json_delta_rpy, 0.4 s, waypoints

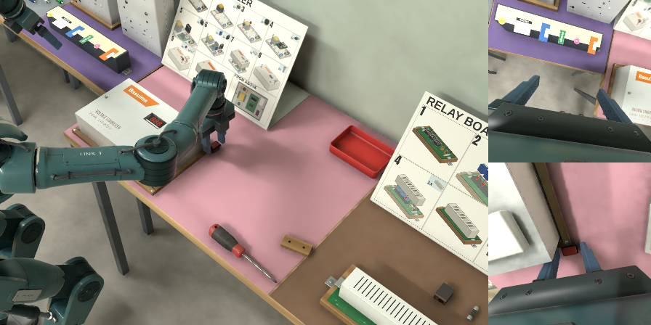R 572 -294 28, 0 -1 -100, 100 -6 0, 40. L 447 219 183, 43 -1 -90, 0 -100 1, 110. Base. Camera -177 -1083 1214, 48 44 -76, 67 -74 0

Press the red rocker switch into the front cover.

{"right": {"position": {"x": -0.6, "y": -0.1, "z": -1.1}, "grip": 0.00}, "left": {"position": {"x": 0.1, "y": 0.2, "z": 0.0}}, "base": {"forward": 0.1, "left": -0.1, "turn_left": 0.0}}
